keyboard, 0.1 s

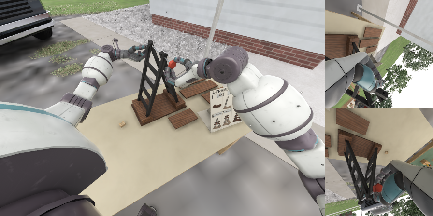R 49 289 491, -45 -1 90, -50 83 -24, 29, tips 23 32 153, 35 81 155, 9 81 154. L -110 335 771, 79 -55 -27, -60 -77 -21, 0, tips 21 -48 153, 25 -67 155, 9 -56 79. Base. Head 34 50. Camera 1471, 0 77 64, 100 0 0

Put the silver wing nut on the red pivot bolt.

R> a3 w4 x15
